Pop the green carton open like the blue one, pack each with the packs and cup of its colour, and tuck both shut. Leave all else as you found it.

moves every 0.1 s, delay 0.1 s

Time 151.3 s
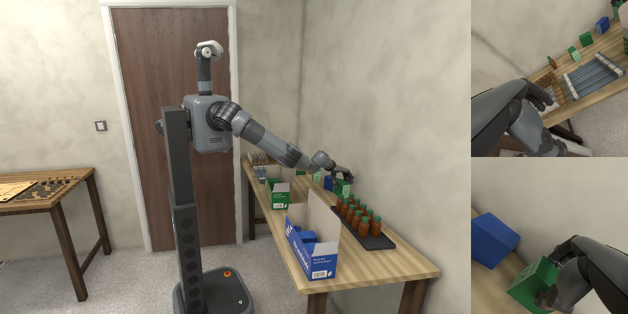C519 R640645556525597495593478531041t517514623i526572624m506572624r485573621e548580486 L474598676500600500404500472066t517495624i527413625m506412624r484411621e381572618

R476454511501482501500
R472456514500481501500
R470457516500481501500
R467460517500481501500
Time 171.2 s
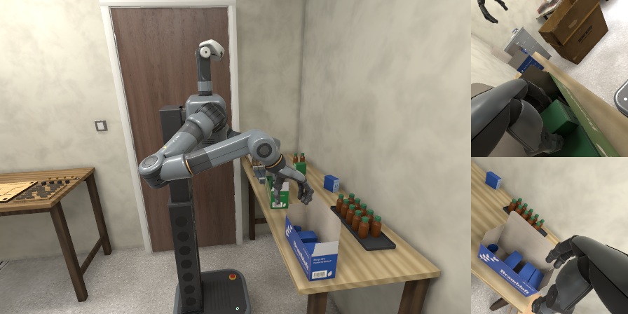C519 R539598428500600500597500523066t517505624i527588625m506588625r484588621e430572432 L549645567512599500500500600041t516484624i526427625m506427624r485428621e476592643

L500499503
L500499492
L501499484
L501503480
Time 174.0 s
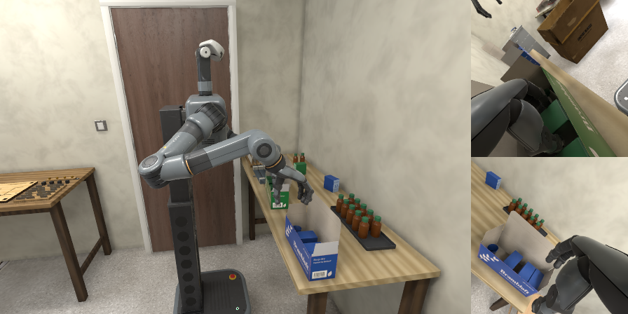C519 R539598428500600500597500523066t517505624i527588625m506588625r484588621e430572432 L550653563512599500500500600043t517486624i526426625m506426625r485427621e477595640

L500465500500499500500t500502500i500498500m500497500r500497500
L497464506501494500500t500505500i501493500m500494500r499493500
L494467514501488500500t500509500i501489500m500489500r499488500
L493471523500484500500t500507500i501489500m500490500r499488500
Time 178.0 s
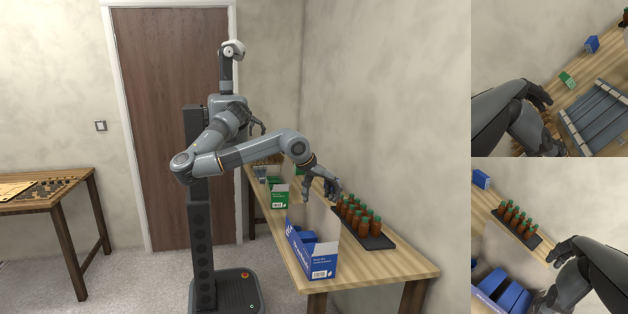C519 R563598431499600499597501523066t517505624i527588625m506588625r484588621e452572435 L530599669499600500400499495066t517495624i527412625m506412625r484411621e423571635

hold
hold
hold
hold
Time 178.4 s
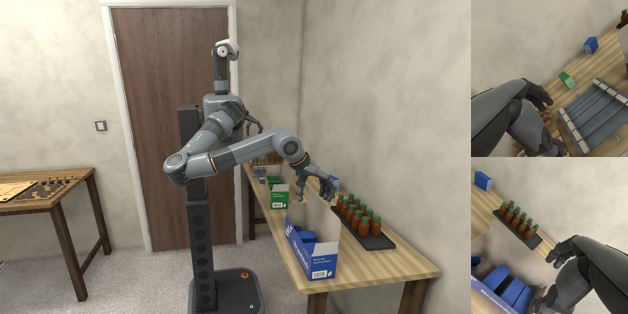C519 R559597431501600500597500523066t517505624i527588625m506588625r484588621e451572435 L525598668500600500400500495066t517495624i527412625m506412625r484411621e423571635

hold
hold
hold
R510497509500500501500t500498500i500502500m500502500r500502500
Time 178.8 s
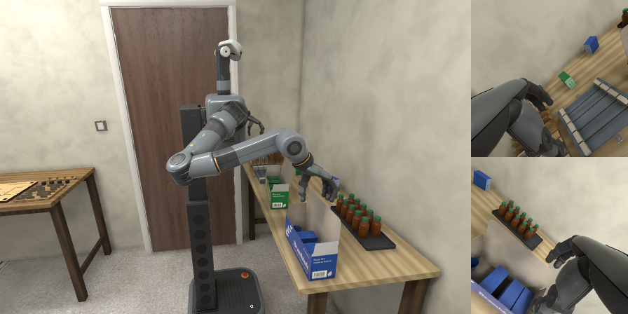C519 R560598431500600500597500523066t517505624i527588625m506588625r484588621e451572435 L527598669500600500400500495066t517495624i527412625m506412625r484411621e423571635

R523495520501500502500t500495500i501506500m500506500r499506500
R531493531501500503500
R533492539501499503500
R530490544502499503500r500501500
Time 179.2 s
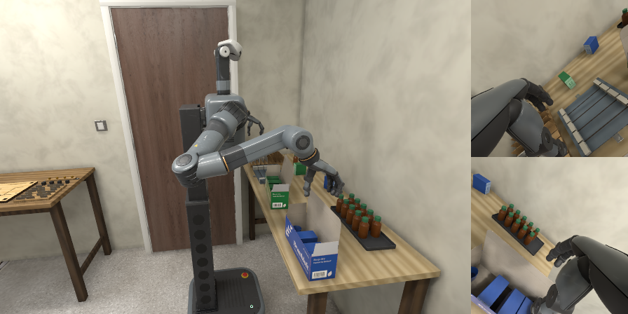C519 R568596439497600501597503523075t517501624i528593625m506593625r483593621e459571429 L527598669500600500400500495066t517495624i527412625m506412625r484411621e423571635

R527491546502500503500
R526492547502500502500
R525493549501500502500e547481485
R523494551502499502500e549477488
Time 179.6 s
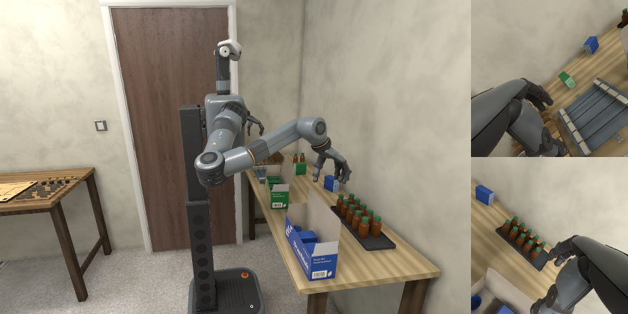C519 R580592458492600503597507523077t517500624i528593625m506594625r483594621e479567420 L527598669500600500400500495066t517495624i527412625m506412625r484411621e423571635

R521495551502499502500
R518495552
R516496552502499501500
R514498552502499501500e549485507
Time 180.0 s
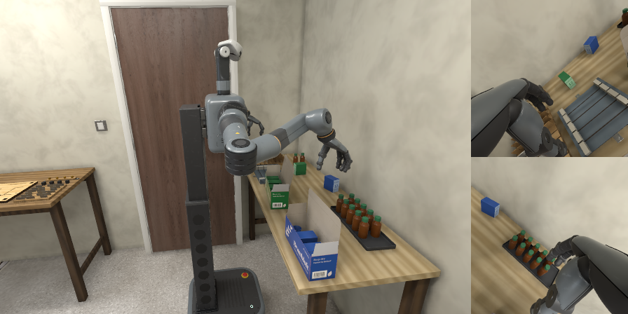C519 R590590480489599504597510524077t517500624i528593625m506594625r483594621e502555416 L527598669500600500400500495066t517495624i527412625m506412625r484411621e423571635

R514499551e550515517
R513500553502499500500e551532526
R512502555
R510503556501499500500
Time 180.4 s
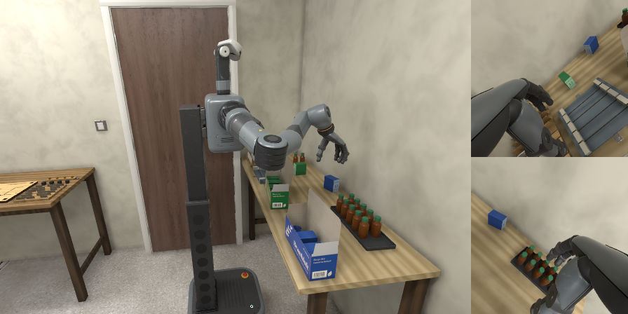C519 R596589502487599505596511524077t517500624i528593625m506594625r483594621e524558422 L527598669500600500400500495066t517495624i527412625m506412625r484411621e423571635

R509505556501498499500
R509506554
R509508553501499498500
R509511552500499498500
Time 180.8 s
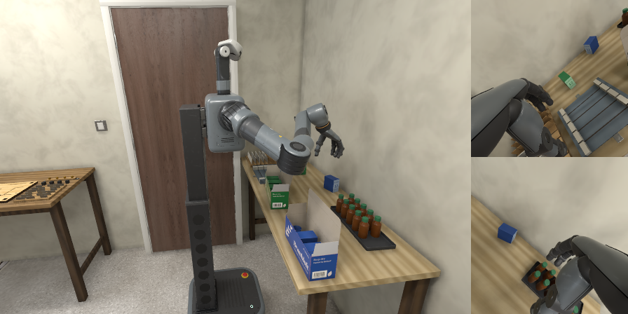C519 R601592526487599506596511526077t517500624i528593625m506594625r483594621e544567438 L527598669500600500400500495066t517495624i527412625m506412625r484411621e423571635

R508513552500498497500
R509515551500498496500
R509517550501498496500
R510520548500498496500
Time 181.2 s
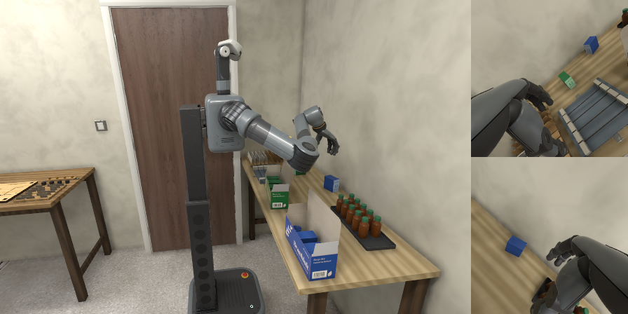C519 R606597548491599505596508528077t517500624i528593625m506594625r483594621e555572457 L527598669500600500400500495066t517495624i527412625m506412625r484411621e423571635

R512524547500498495500
R514527545500498494500e507505537
R515531542500498493500e505504535
R518534537500497492500
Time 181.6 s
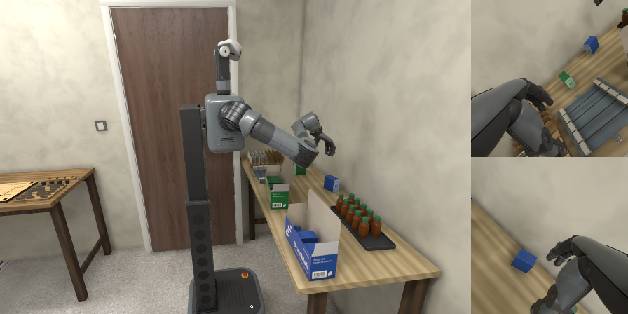C519 R612607569497600503595502531077t517500624i528593625m506594625r483594621e560574475 L527598669500600500400500495066t517495624i527412625m506412625r484411621e423571635

R520537533499497492500
R523539528499497491500
R525542523499496491500
R527544517499496491500e494503529
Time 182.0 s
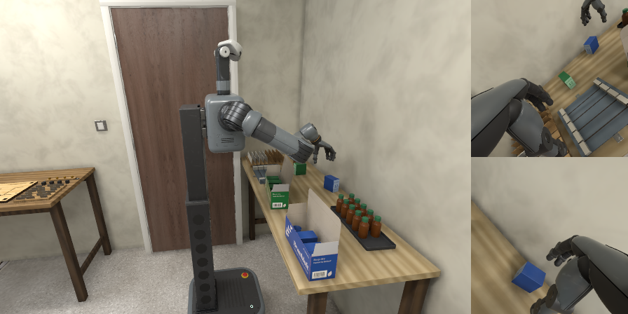C519 R621623584509600500593492535077t517500624i528593625m506594625r483594621e561576490 L527598669500600500400500495066t517495624i527412625m506412625r484411621e423571635

R529543512499497490500e493501529
R527537505500497491500
R522530500500497494500
R513518497500498496500
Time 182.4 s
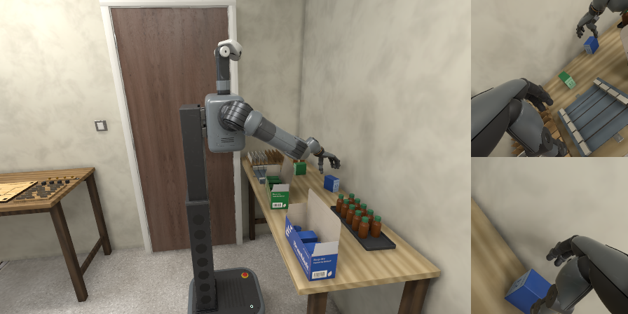C519 R634640590522597498589480541077t517500624i528593625m506594625r483594621e558577504 L527599669500600500400500495066t517495624i527412625m506412625r484411621e423571635

R505507497
hold
hold
hold
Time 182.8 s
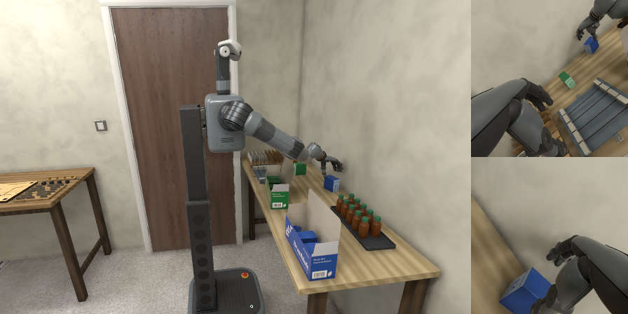C519 R637644589526597498588477542077t517500624i528593625m506594625r483594621e556579507 L527598669500600500400500495066t517495624i527412625m506412625r484411621e423571635

hold
hold
R501501500
hold
hold
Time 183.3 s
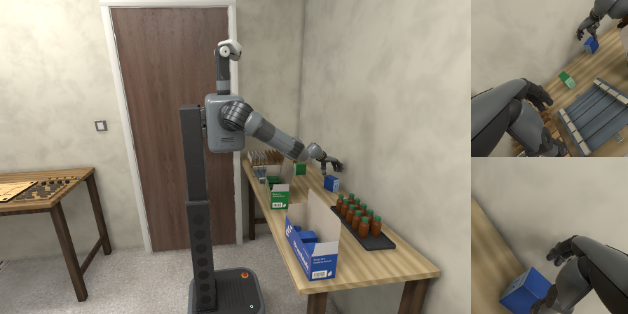C519 R637645589526597498588477542077t517500624i528593625m506594625r483594621e556579507 L527598669500600500400500495066t517495624i527412625m506412625r484411621e423571635

hold
R502507497500501500500t500504500i500497500m500495500r500495500
R504514496500502500500t500510500i499491500m500490500r501489500
R503517497t500511500i499490500m500488500r501488500
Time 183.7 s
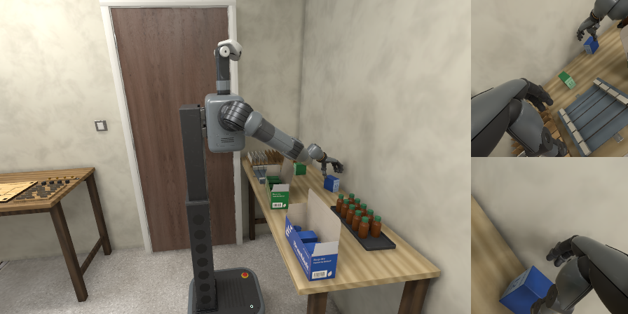C519 R638647588526597498588477541073t517502624i528592625m506591625r483591621e556579508 L527598669500600500400500495066t517495624i527412625m506412625r484411621e423571635

R501516499t500511500i499490500m500488500r501488500
R500516499t500510500i499490500m500488500r501488500
R500514499t500509500i499489500m500487500r501488500e495500511
R500508500t500496500i499488500m500494500r500495500e498498507
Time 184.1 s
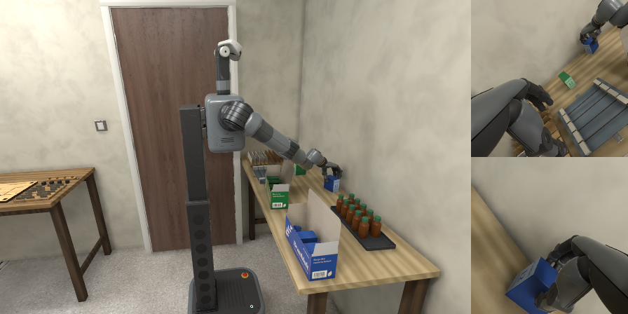C519 R638654588526597498588478541046t517515624i526578625m506576625r485576621e552581513 L527598669500600500400500495066t517495624i527412625m506412625r484411621e423571635

Rt501502499i500499499m500500499r500499500
R500503499t501510499i500500499m500500499r500498499
Rt501518498i500498499m500499499
Ri500495499m500497499
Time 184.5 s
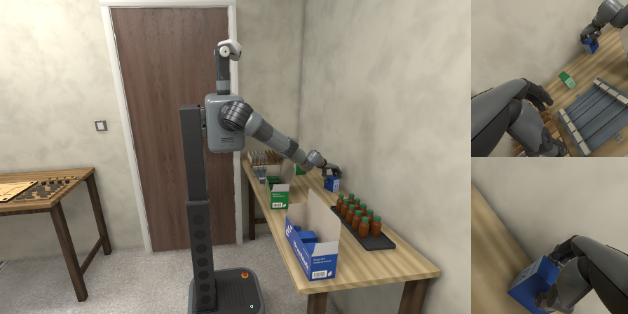C519 R639655588526597498588477541043t517515623i526575625m506575625r485574621e552580514 L527599669500600500400500495066t517495624i527412625m506412625r484411621e423571635

Rt501517497i499491498m500493498
R500499500i499490498
R501491500m500493499
R500480499i499492499
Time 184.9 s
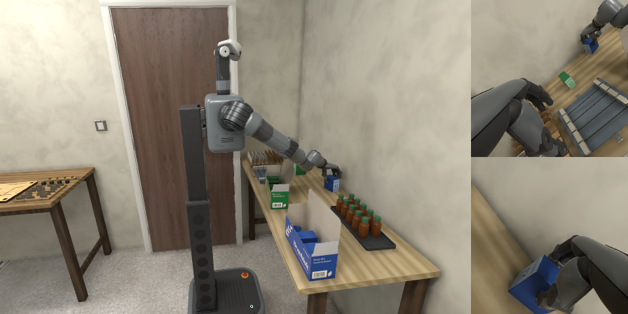C519 R639655588526597498589478541041t517516623i526574624m506574624r485574621e552580514 L527598669500600500400500495066t517495624i527412625m506412625r484411621e423571635

R499464493500496501500
R495452487499492502500
R490450478498488503500e525477444
R485454471498485504500
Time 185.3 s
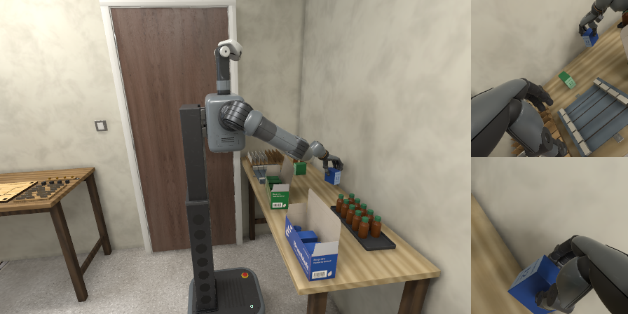C519 R637639585524597499585479548041t517516623i526574625m506573625r485574621e559577500 L527599669500600500400500495066t517495624i527412625m506412625r484411621e423571635

R480458466498483505500
R476461466498482505500
R473465464498482505500
R472468463498482505500e499461450
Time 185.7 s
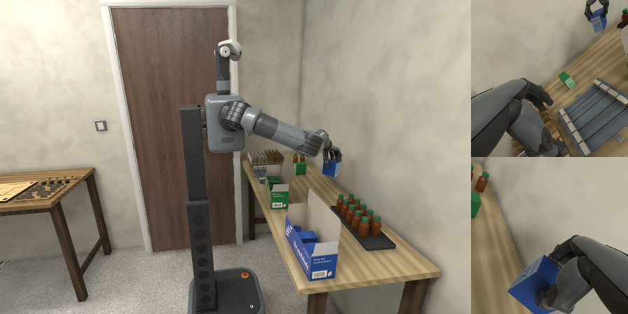C519 R627621570518598502571485568041t517516623i526574625m506573625r485574621e565565474 L527598669500600500400500495066t517495624i527412625m506412625r484411621e423571635

R470470463499483505500
R468472463499483505500
R467474462499483505500
R466475462499484505500
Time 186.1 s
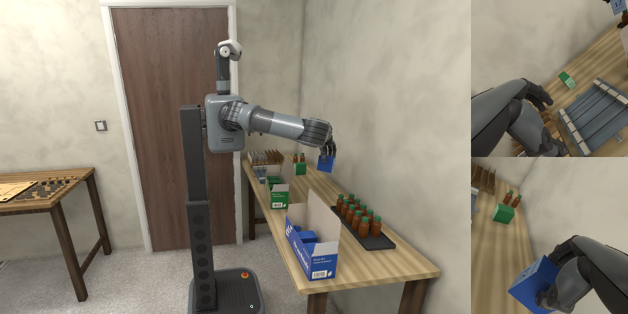C519 R614608555512599504552490585041t517516623i526574625m506573625r485574621e561549453 L527598669500600500400500495066t517495624i527412625m506412625r484411621e423571635

R465477462499485505500
R465479462500485504500
R464481461500485504500
R463483461500486504500
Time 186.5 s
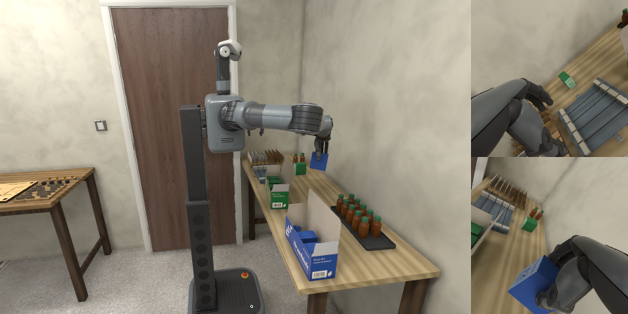C519 R598599539506600506532493594041t517516623i526574625m506573625r485574621e550535437 L527598669500600500400500495066t517495624i527412625m506412625r484411621e423571635

R463484461500486503500
R464486459500486502500
R464490458500487502500
R465493459501488503500
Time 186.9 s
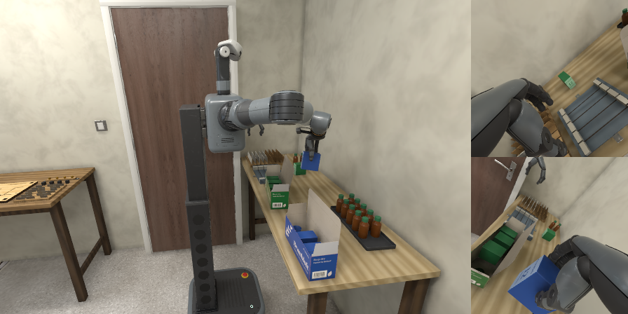C519 R581593522502600507512493599041t517516623i526574625m506573625r485574621e533524425 L527598669500600500400500495066t517495624i527412625m506412625r484411621e423571635

R471496465501490502500
R478498472500493501500
R481500475500494501500
R482502474501494501500
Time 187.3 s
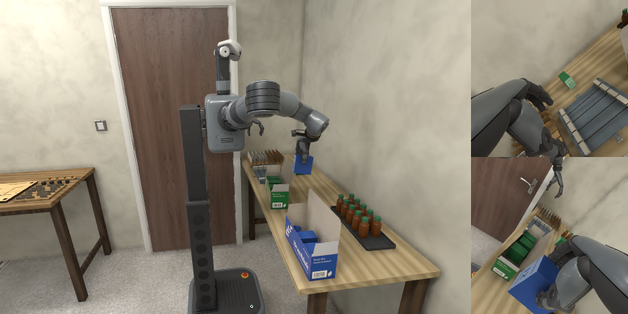C519 R568591508500600508499492600041t517516623i526574625m506573625r485574621e516517421 L527598669500600500400500495066t517495624i527412625m506412625r484411621e423571635

R482504471501495500500e473483502
R482506470501495500500e476480505
R480512465500494499500e477481506
R482518460501494498500
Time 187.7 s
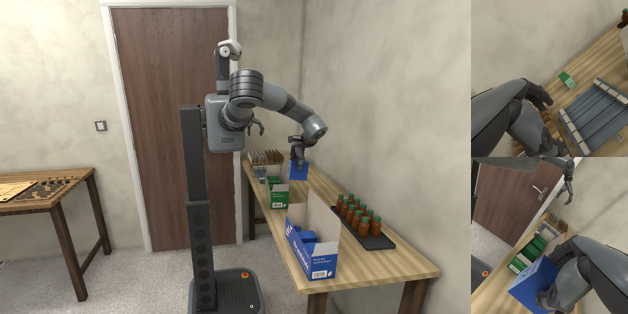C519 R560594495500600509490491599041t517516623i526574625m506573625r485574621e504510421 L527598669500600500400500495066t517495624i527412625m506412625r484411621e423571635

R486525457501495497500
R493533457501497497500
R500538460501499496500
R508542465501500496500
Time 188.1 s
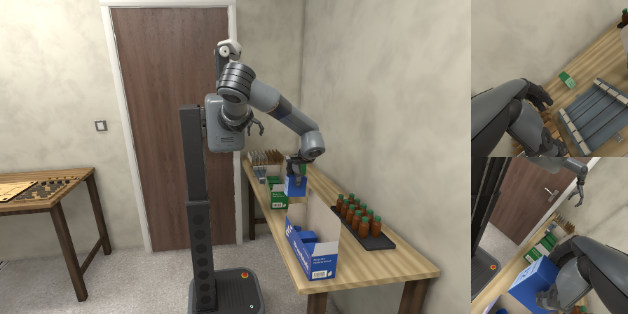C519 R555606477504599511484490598041t517516623i526574625m506573625r485574621e498506423 L527598669500600500400500495066t517495624i527412625m506412625r484411621e423571635

R512540472501501496500
R514534480500501497500
R511523488500500498500
R505510495
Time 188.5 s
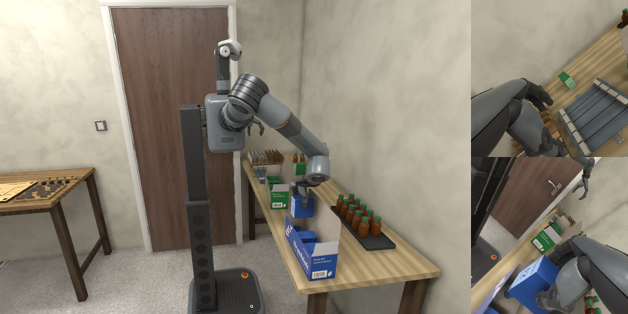C519 R560623466509599513485489598041t517516623i526574625m506573625r485574621e505513420 L527598668500600500400500495066t517495624i527412625m506412625r484411621e423571635

R500501499499500499500
hold
hold
hold
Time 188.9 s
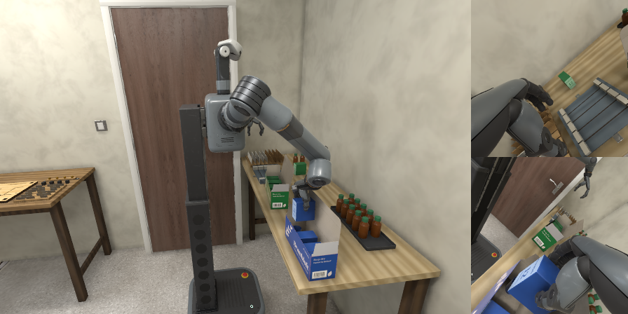C519 R561624465510599512484490598041t517516623i526574625m506573625r485574621e507515420 L527598669500600500400500495066t517495624i527412625m506412625r484411621e423571635

R501500500
R501499500
hold
hold
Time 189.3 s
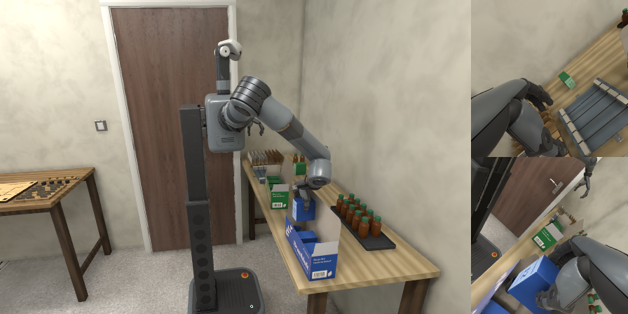C519 R561624465510599512484490598041t517516623i526574625m506573625r485574621e507515420 L527598669500600500400500495066t517495624i527412625m506412625r484411621e423571635

hold
R499509501499500499500
R498520502499499499500
R498527502
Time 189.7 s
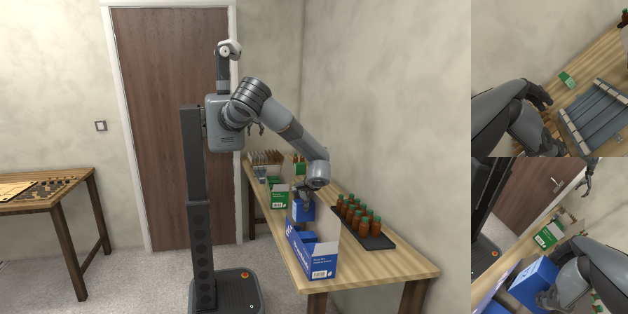C519 R560627466511599511484491598041t517516623i526574625m506573625r485574621e507515420 L527598669500600500400500495066t517495624i527412625m506412625r484411621e423571635

R500529501
R500529499
R500527496500500499500
R500519490
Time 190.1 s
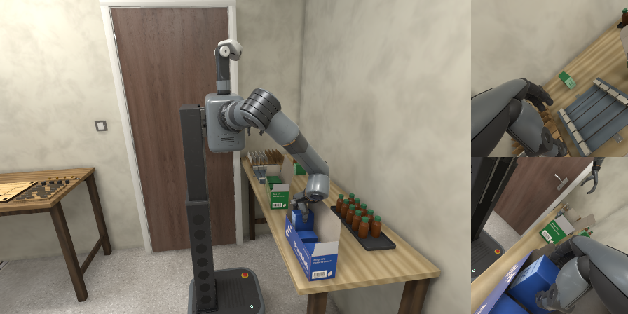C519 R561639465511599511483490598041t517516623i526574625m506573625r485574621e513523418 L527598669500600500400500495066t517495624i527412625m506412625r484411621e423571635

R501510485
R502504483t500516498
R503501483
R502499489
